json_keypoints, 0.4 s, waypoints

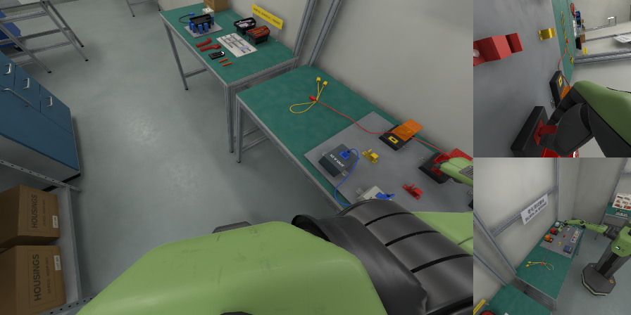R 222 -824 45, 31 -62 -72, 90 43 2, 5, tips 18 32 124, 16 60 126, 7 45 63, -10 43 56. Base. Camera 115 -10 588, 48 -9 -87, -18 -98 0
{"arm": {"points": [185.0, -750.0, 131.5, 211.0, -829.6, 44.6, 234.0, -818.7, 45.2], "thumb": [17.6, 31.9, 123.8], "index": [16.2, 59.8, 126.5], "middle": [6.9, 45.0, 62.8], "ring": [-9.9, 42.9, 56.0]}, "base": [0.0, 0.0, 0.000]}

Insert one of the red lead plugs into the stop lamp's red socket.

{"arm": {"points": [183.4, -755.2, 152.7, 207.7, -834.0, 64.0, 237.3, -819.4, 65.3], "thumb": [17.5, 26.1, 123.9], "index": [16.2, 64.5, 126.6], "middle": [6.8, 45.0, 62.8], "ring": [-9.9, 42.8, 55.8]}, "base": [-0.1, 0.0, -0.001]}
